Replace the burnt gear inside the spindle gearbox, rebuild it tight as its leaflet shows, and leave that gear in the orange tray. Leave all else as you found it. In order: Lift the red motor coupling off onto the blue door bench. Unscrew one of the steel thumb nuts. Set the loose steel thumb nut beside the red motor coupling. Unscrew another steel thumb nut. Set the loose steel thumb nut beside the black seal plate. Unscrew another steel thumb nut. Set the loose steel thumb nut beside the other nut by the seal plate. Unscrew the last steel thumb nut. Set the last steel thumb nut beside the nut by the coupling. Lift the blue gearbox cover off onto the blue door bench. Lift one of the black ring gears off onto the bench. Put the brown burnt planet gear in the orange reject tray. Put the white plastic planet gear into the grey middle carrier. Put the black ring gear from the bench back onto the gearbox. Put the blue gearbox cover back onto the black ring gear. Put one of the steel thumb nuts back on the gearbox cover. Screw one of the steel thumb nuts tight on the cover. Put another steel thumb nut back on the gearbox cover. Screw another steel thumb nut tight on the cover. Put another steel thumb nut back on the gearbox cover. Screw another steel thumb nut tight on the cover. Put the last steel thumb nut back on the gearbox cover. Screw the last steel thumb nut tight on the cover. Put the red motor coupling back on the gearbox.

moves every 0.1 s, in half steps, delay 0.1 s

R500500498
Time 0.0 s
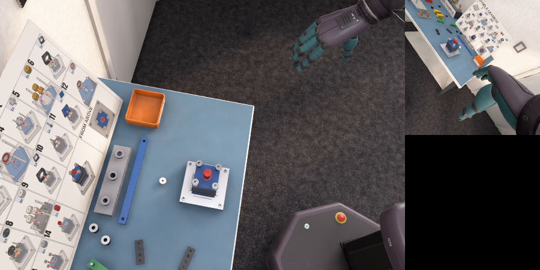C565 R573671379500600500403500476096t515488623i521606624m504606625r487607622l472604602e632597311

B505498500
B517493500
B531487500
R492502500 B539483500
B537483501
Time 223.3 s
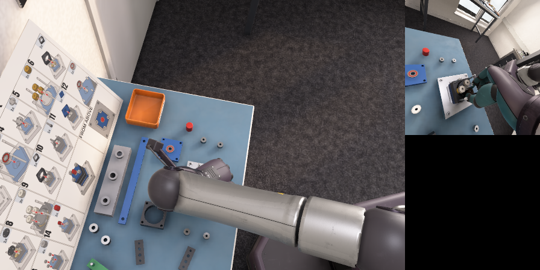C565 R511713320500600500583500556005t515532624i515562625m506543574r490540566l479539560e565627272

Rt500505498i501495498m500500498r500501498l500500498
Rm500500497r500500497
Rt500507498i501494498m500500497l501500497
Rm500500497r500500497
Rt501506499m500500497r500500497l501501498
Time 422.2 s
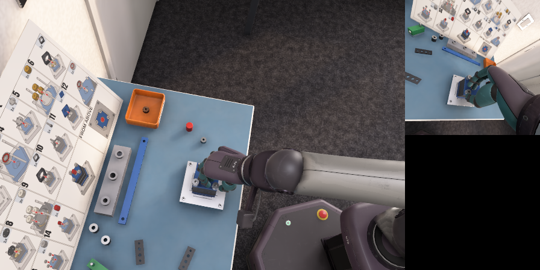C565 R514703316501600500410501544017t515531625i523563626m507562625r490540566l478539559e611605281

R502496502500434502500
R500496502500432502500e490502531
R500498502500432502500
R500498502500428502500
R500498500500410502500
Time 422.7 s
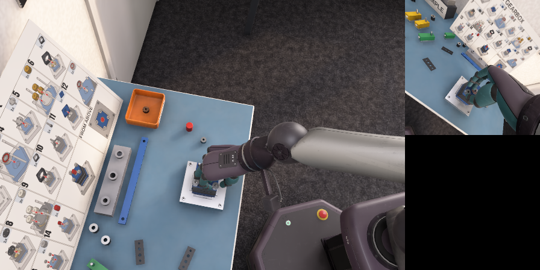C565 R514703316501600500400501499017t515531625i523563626m507562625r490540566l479539560e610605287

R500498500500386502500
R500498502500366502500
R500498502498352502500
R502500502498346502500
R504500503498344500500
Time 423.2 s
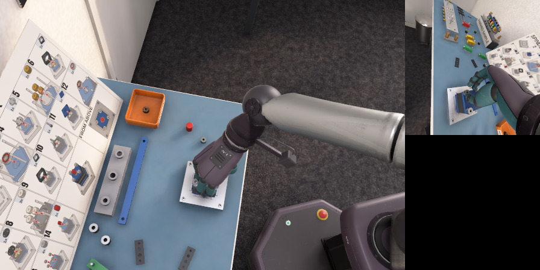C565 R514703316500600501435501424017t515531625i523563626m507562625r490540566l479539560e596609295

R504502503498342498500
R505500503500342498500
R504500503500342498500
R504500503500344498500
R502510500501378496500
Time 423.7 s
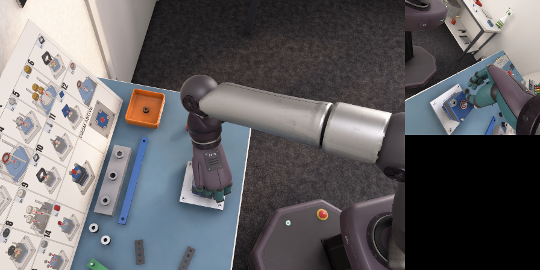C565 R514703316498600500540501408017t515531625i523563626m507562625r490540566l479539560e576619304

R502522500501426496500
R502524500
R504516501502490498500
hold
R502502500
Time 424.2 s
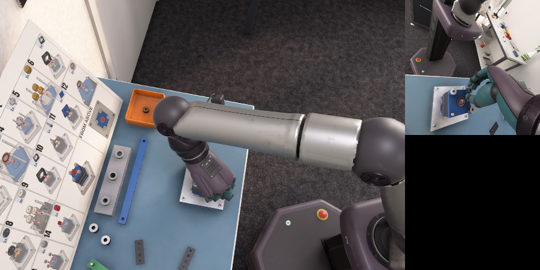C565 R514706316500600499574500433017t515531625i523563626m507562625r490540566l479539560e568625305

R502500500
hold
Rt500507499i500494499m500495500
hold
Ri500494500m500495500
Rt500501500i500499500m500499500
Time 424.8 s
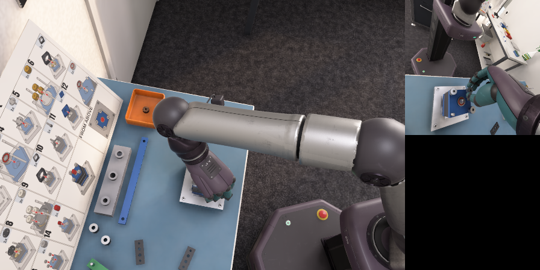C565 R514706317500600500574500433010t515534625i524560626m507559626r490540566l479539560e568625305

Rt501505499i500497499m500498499l500500499
Rt501510497i499496498m499496498r500500497l500500497
R502500500500514500500l501500497
R502500500500558500500t501508498i499495499r500500497e516488501
R504500501500604500500t501507498r500500497l501501498
R504500501500638500500l500500498
R504500499500652500500t502508497i499495498r500500497l500500498
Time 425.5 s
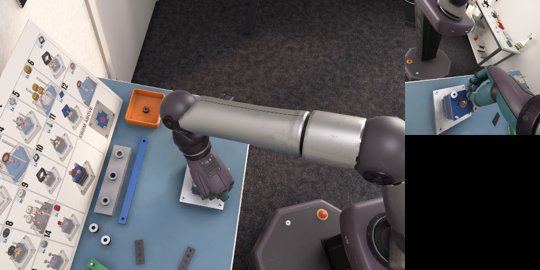C565 R514707317500600501555500417007t514535624i524559626m506557625r490540562l479539556e570623305

R504500499498656502500t503510497r500501497l500500498
R502498498500658502500l501501498
R502498498500658502500r500501498l500501498
R503498496500656502500t504510498r500501498l500501498
R505498497500654502500
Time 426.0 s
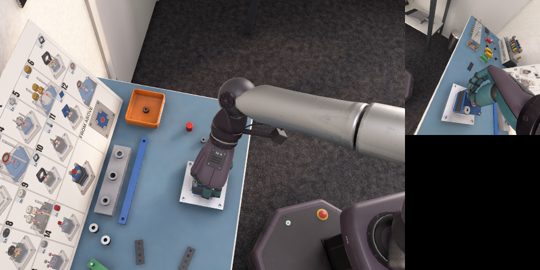C565 R514707317501600501453501412007t513535624i524558625m506556625r490540559l479540553e588612300

R504498499500646502500
R502498498499622504500t504510497i499495499r500501499l500501499
R502500498500596502500
R502500498502576502500
R500500498502568500500t504509497i498494497r499501499
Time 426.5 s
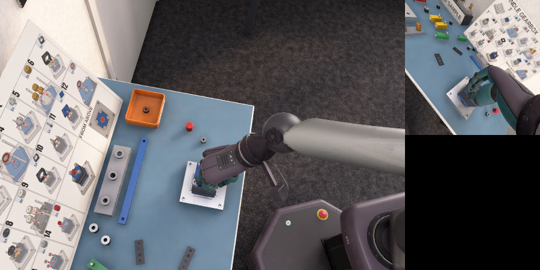C565 R515707317501600500401501487007t514536624i524559626m506557625r490542557l478542551e606606290

R500500498502564502500
R498500498502562502500
R498500498500560502500
R498498498500560502500e492504456
R498498500500560500500
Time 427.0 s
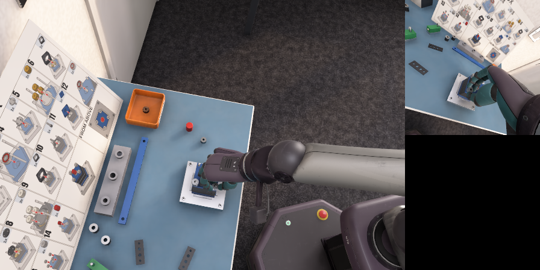C565 R515707316501600500406501533007t514536624i524559625m506557625r490542556l478542551e610605285

R498498500502562500500
R498498500502580500500
R498498500502600500500
R498498502502622500500
R498496502504638501500
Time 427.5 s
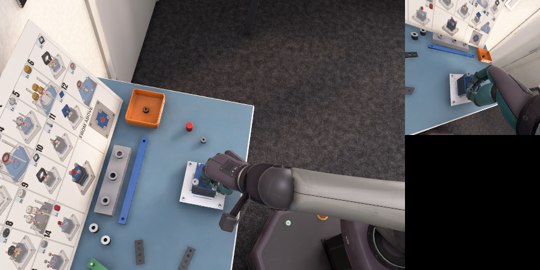C565 R515707316500600499434501575007t515536624i524559625m506557625r490542556l478542551e605608271

R498498502502648498500
R498498500502654498500
R500498502500656500500
R500500500500656500500
R500500502498656500500
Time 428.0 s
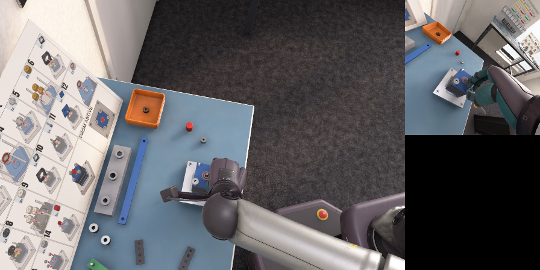C565 R514707316499600500529500596007t515536624i523558625m506557625r490542556l478542551e582625247

R500500502496656497500
R502500502496630497500
R502500502496586497500
R502498500496544499500t501505499i500497500m500499500
R502498500498520500500t500499500i500501500m500499500
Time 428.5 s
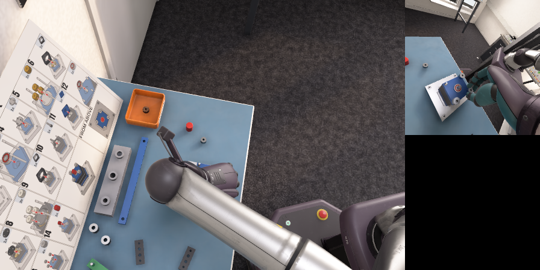C565 R514707316500600501595500530007t515536624i523558625m506557625r490542556l478542551e559641253

R502490500t500498500i500502500m500502500
R502478500498504500500t500497500i500504500m500504500
R502474502498476500500i500503500
R502480502498426500500t500498500i500501500m500503500r500499501l500499501
R502490500500382500500r501497503l500500503
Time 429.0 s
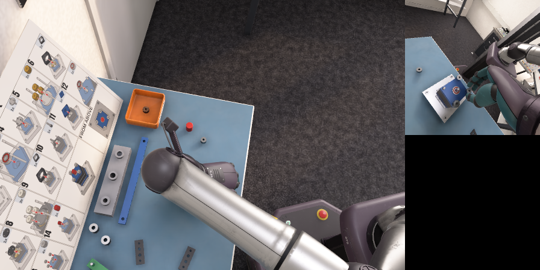C565 R514704316500600500597500523014t515533624i524562625m506561625r490542556l478542551e558641255

R502496498500356500500r500498506l500499503
R502498498500346500500i500501500m501501500r500499505l501498506
R502498500500342500500
R502500500502340500500r500500502l500500503
R502500498502340500500r500500502l500500502
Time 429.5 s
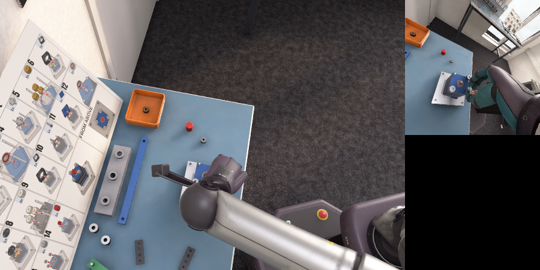C565 R514703317500600499539501592016t515532624i524562625m506562625r490540562l478539557e580626248

R500502498502346500500r500500502
R501504496502356500500r500500502
R500504498502368502500r500500502l501500501
R502500498502390502500
R502498500502410502500
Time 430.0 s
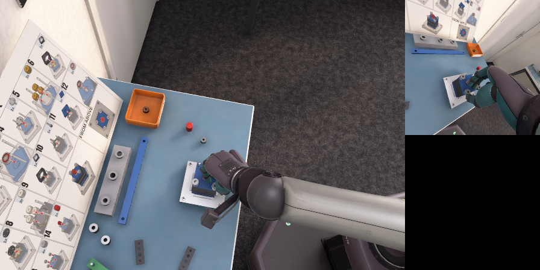C565 R514703316501600499439501579016t515532624i524563625m507563625r490540565l478539559e605608269

R502496500500426502500
R502496500500434502500
R502496502500436502500
R502496502500434502500
R500498502500432502500e494500531
